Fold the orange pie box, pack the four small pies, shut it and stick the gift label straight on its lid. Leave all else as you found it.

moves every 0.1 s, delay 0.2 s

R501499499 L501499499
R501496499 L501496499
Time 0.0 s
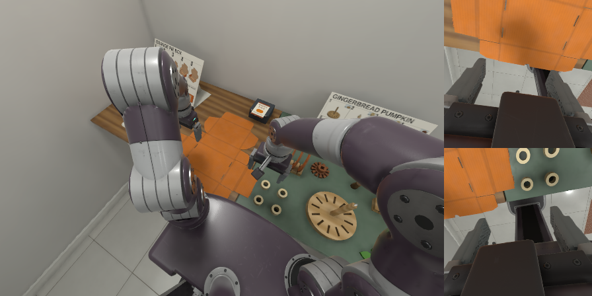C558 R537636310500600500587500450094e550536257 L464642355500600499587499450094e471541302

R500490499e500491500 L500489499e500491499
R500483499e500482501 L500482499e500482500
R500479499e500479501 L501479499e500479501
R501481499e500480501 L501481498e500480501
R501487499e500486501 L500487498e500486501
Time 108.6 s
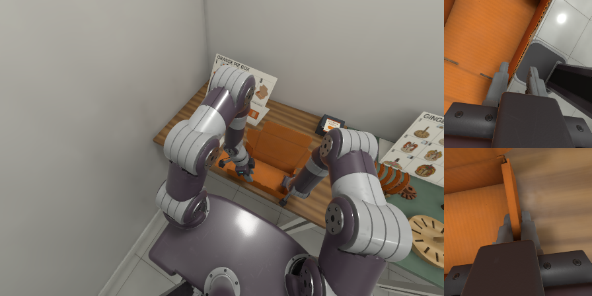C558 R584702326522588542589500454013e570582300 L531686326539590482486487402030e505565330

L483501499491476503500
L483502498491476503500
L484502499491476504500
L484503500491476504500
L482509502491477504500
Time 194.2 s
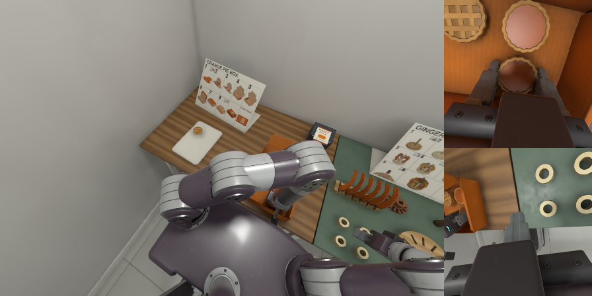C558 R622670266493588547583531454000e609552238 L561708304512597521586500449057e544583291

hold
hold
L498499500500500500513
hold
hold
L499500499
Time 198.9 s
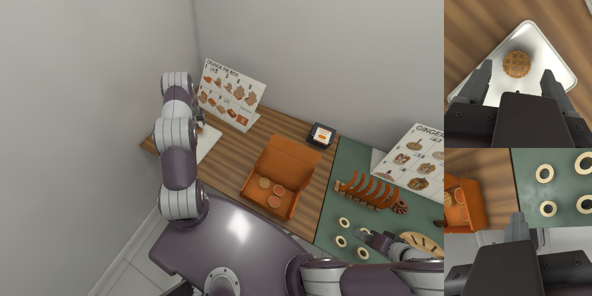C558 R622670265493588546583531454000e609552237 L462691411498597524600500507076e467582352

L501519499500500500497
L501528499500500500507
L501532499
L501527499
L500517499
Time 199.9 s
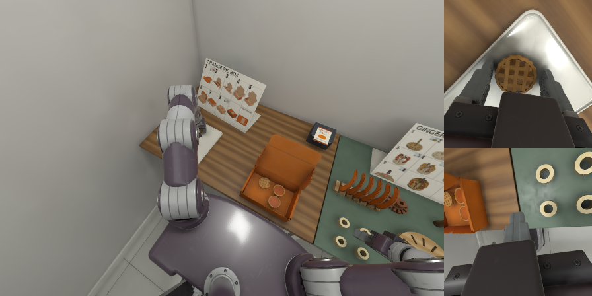C558 R622670265493588546583531454000e609552237 L463708410498597524600500508073e467596355

L500499500500500500497
L500499499
L500499499500500500497
hold
L499499499500501500497
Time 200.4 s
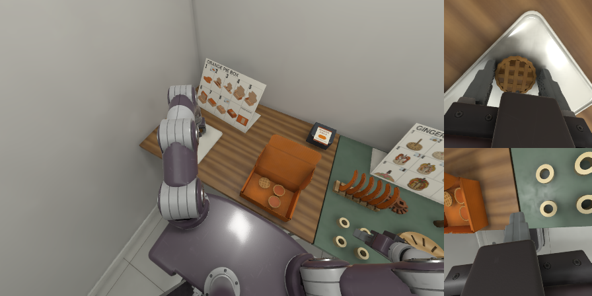C558 R622670265493588546583531454000e609552237 L463708411498597524600501508067e467596356

hold
L500499500501500499497
hold
L500499499500500500497
hold
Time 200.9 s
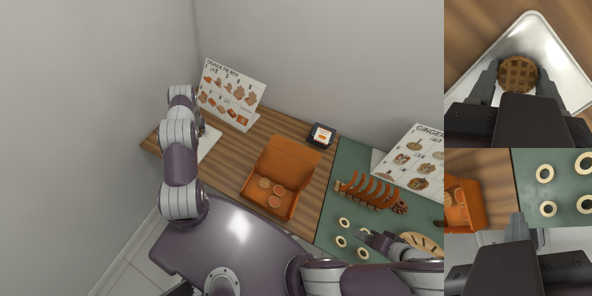C558 R622670265493588546583531454000e609552237 L463708411498597524600500507058e467596355

hold
hold
L499497499
L499491499
L500484499
L500479499
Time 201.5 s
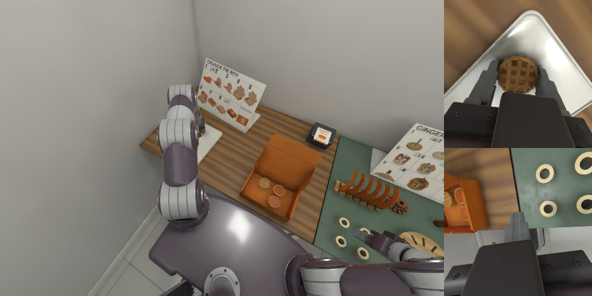C558 R622670265493588546583531454000e609552237 L463708411498597524600500507057e467596355

L500477499
L500480499
L499485500
L499493499
hold
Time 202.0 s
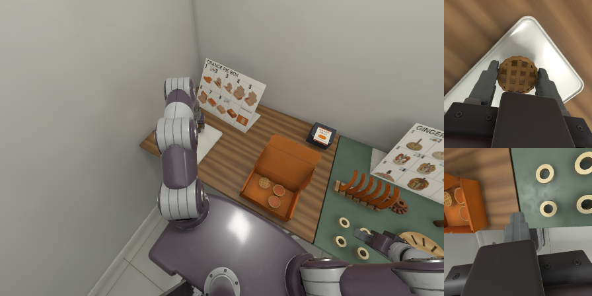C558 R622670265493588546583531454000e609552237 L463698411498597524600500507057e467587353

hold
hold
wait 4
L508488489499501500500
L517477479498503500500
L526468469497506500500
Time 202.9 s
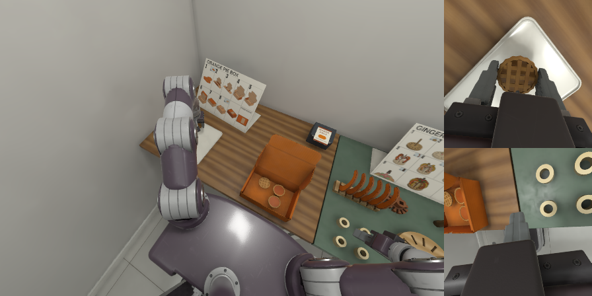C558 R622670265493588546583531454000e609552237 L463696411498597524600500507057e467586353

L531466461496508500500
L532473460495511501500
L529486462495514501500
L528495462495516501500
L528499463495516501500
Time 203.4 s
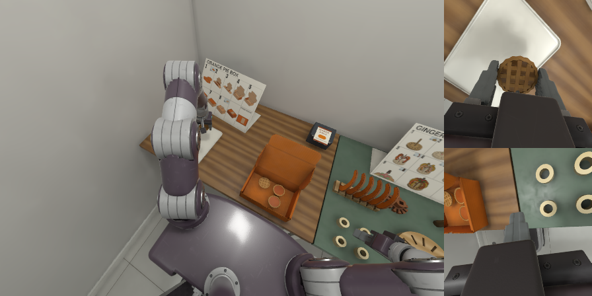C558 R622670265493588547583531454000e609552238 L476682394500598519600501494057e475568343

L528499462495516501500
L528499461496517501500
L528500461496517501500
L528500461495516501500
L527500461495516501500
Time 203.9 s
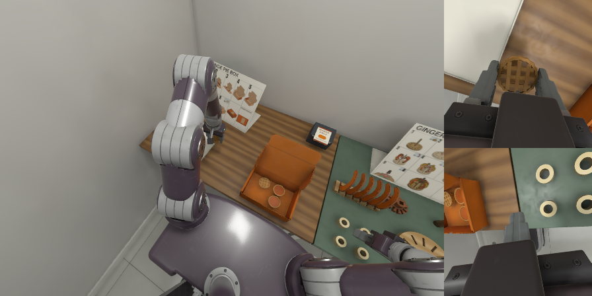C558 R622670265493588546583531454000e609552237 L492680374502599512593503464057e484561335

L527500460496515501500
L526501454498508500500
L526501445499501498500
L524502440500496497500
L524503439500494496500
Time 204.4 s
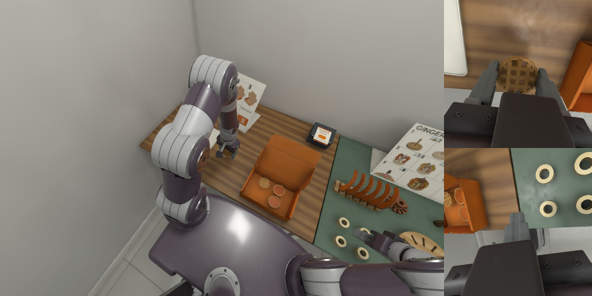C558 R622670265493588546583531454000e609552237 L507681351501600505581502442057e496558326

L532505442502494494500
L541507447505496494500
L550507455508498495500
L552510465510499495500
L545524482507500496500
